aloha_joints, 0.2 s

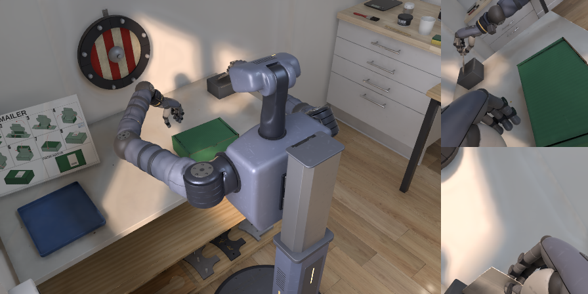R joints 51 34 -32 46 -7 6 52, 827 -424 145, 83 1 -56, 56 0 83, 0, tips 15 42 123, 21 52 125, 4 53 125, -12 49 121, -28 50 110. L joints 85 18 -82 60 108 -66 -45, 636 12 143, 0 1 -100, -15 99 0, 36, tips 15 -22 124, 21 -73 125, 4 -72 125, -13 -73 122, -28 -75 110. Torso joints 630. Base. Camera -621 634 1143, 64 -43 -64, -58 -81 -3
[1.482, 0.309, -1.430, 1.042, 1.876, -1.145, -0.787, 0.37, 0.015, -0.022, 0.124, 0.021, -0.073, 0.125, 0.004, -0.072, 0.125, -0.013, -0.073, 0.122, -0.028, -0.075, 0.110, 0.898, 0.594, -0.556, 0.797, -0.119, 0.104, 0.914, 0.00, 0.015, 0.042, 0.123, 0.021, 0.052, 0.125, 0.004, 0.053, 0.125, -0.012, 0.049, 0.121, -0.028, 0.050, 0.110, 0.630, 0.000, 0.000, 0.000]

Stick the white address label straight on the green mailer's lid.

[1.482, 0.310, -1.430, 1.044, 1.876, -1.144, -0.786, 0.37, 0.015, -0.021, 0.124, 0.021, -0.073, 0.125, 0.004, -0.072, 0.125, -0.013, -0.073, 0.122, -0.028, -0.075, 0.110, 0.865, 0.654, -0.566, 0.994, -0.090, -0.050, 0.957, 0.00, 0.017, 0.053, 0.120, 0.020, 0.044, 0.122, 0.004, 0.050, 0.123, -0.012, 0.049, 0.120, -0.028, 0.050, 0.110, 0.630, 0.000, 0.000, 0.000]
